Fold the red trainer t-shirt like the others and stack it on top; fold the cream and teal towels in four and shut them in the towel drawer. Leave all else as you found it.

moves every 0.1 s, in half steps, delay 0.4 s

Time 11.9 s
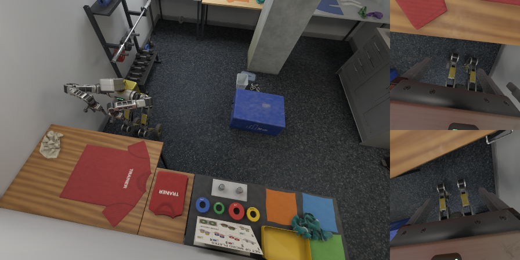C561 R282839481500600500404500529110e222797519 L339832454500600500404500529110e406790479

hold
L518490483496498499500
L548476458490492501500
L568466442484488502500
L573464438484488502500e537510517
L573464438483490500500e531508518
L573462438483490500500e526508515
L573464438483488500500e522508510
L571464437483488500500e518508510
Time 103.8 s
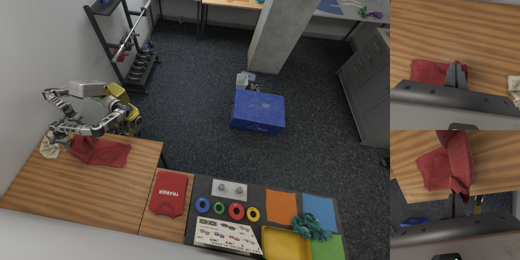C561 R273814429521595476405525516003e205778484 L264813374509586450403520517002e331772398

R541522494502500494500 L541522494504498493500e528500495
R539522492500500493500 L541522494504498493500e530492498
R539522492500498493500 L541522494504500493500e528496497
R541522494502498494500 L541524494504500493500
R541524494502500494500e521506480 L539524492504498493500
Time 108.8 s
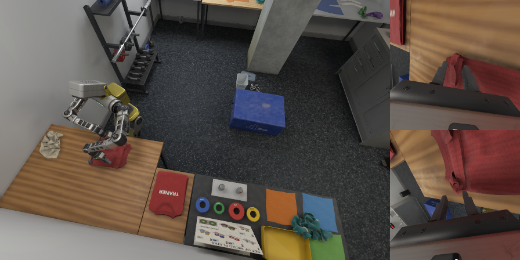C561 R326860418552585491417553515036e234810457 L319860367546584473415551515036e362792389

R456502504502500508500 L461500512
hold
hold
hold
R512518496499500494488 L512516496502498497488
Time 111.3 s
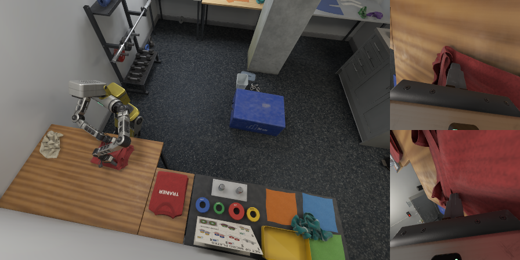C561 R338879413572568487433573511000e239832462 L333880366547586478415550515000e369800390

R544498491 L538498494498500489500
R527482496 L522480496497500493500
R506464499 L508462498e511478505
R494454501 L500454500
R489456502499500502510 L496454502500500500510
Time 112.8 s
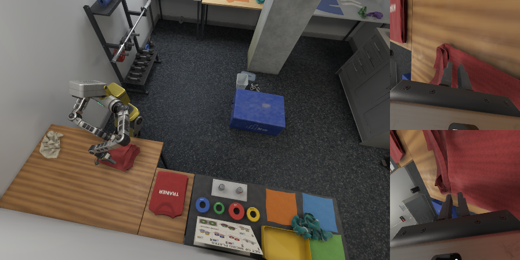C561 R335865414563577489424564513018e239818457 L329865367551582475417555514018e368794390

R444486511502500511500 L444486511500500507500
R444486511501500513504 L444486511500500507504
R444486511503500514500 L444486511500502507500
R444486511503500514505 L446486509499502509505
R443486510503500514500 L446486509499502509500
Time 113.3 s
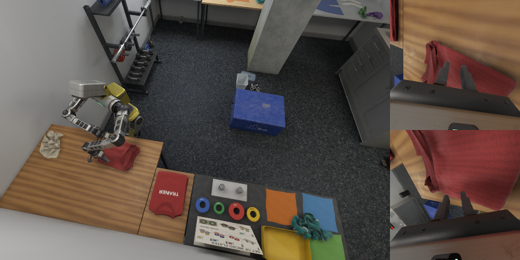C561 R322862417554584490418555515027e231813459 L316862370545585474414549515027e361792389

R447486510504498512500 L449488511500502507500
R468492508 L468492508499500504500
R491498503501500503500
hold
hold
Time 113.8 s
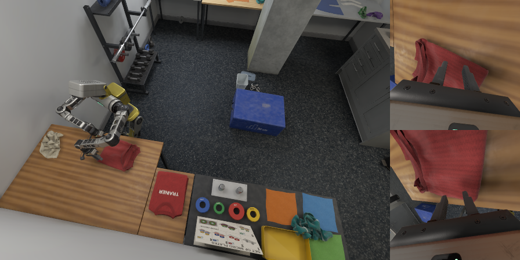C561 R306858420543590492412544516036e223806463 L301858373538588473411543516036e350791389

R502504494498500499497 L513504506499488504506
R502508489499500497494 L527506513499474509512
R505510489501500496500 L535508516499468512500
R506510487501500496497 L535506516499468512506
R506508487498500496500 L532506517499468512500
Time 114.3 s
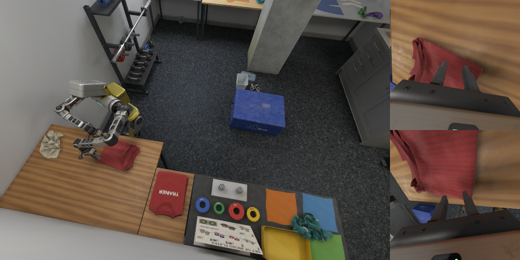C561 R304857420541591492411542515033e221804464 L299857374537589474410541512042e349791389

R505508489498500496497 L532506517499468512507
R505508489499500497500 L532508517499468512500e543500505
R505508489501500496497 L532506517499468512506
R503510488 L532506517499470512500
R502510487501500496497 L531504518499470512506
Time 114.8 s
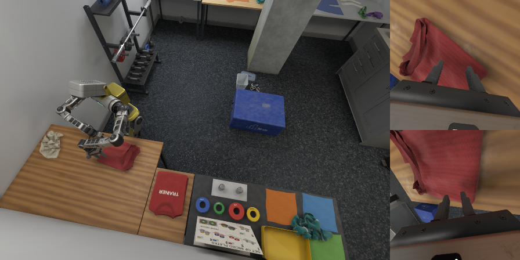C561 R305860417545589492412546515024e222808463 L308859378533593484406531484061e360793389

R503508485499500494500 L532506517498472511500
R504508486499500494497 L532506517497472512506
R505508489501500496500 L532506517498470513500
R505508489501500496497 L532506517499470512506
R505508489501500496500 L530506516499470512500
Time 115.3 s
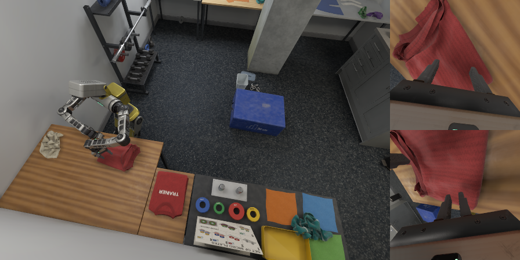C561 R306862414548587491414548514018e223810463 L317861383527596492413521455073e373794391

R505508489501500496500 L530506513498470511506
R505508489499500494500 L532506514498468511500
R505510489498500496496 L530506516499468512507
R503510488499500497500 L530506516499468512500
R503508488499500497500 L532506514499468512506
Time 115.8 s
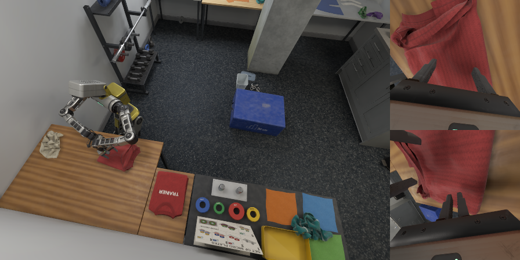C561 R308865410551586491416552515012e225813462 L325863387518598497428511432091e387797396

R505508489499500497500 L532506514499470512500
R505508489501500496494 L532506514499470512506
R505508489499500494500 L530504513499468512500
R505512489 L530508513499470509500
R507534493 L522528510499482504500
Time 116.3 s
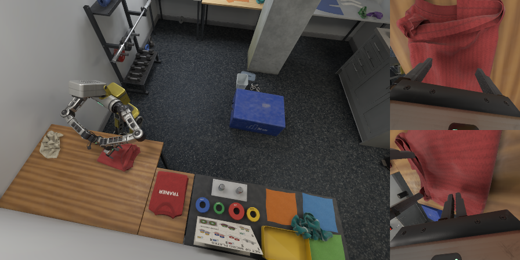C561 R309867407554584491418555514006e227816462 L334864391507600500451503413104e400800405

R509554497 L516544506
R506540499 L507532500
L503510499
L500500500
hold
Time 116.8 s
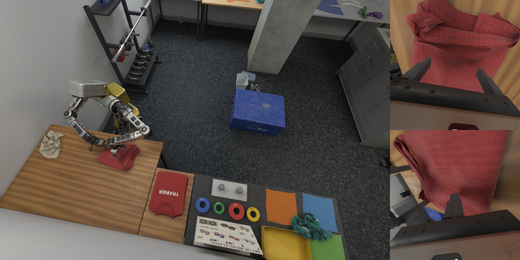C561 R310873405556582491419557514000e229820462 L340869394500600500469500405110e409803413

R500500500
R503502499
R503504499
R503506499
R503506499
R504506501
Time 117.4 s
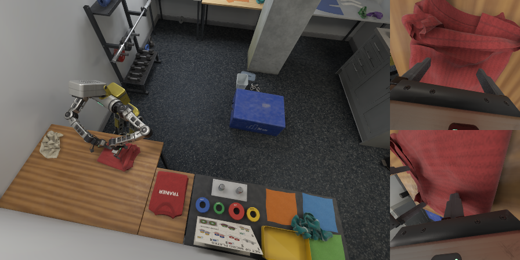C561 R311876405556582490419557514000e230822462 L341871394500600500469500405110e409803414

R504506501
R506506499
R504506498
R503504499
R503504499
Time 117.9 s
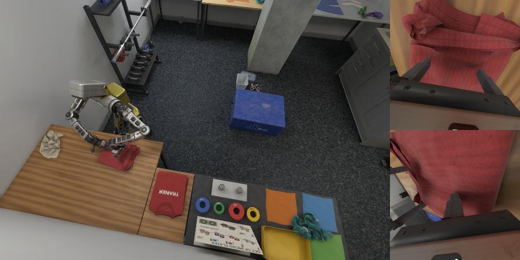C561 R312878405556582490419557514000e231823461 L341871394500600500469500405110e409803414

R504506501
R506506499
R504504498
R503504499
R503506499
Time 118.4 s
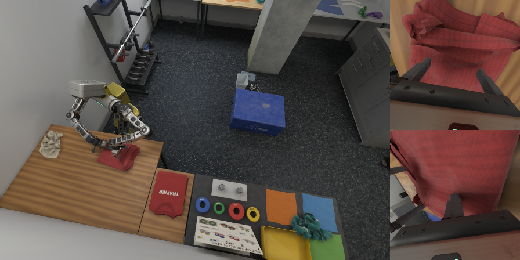C561 R313879405556582490419557514000e232824461 L341871394500600500469500405110e409803414

R503506499
hold
hold
hold
R503502499
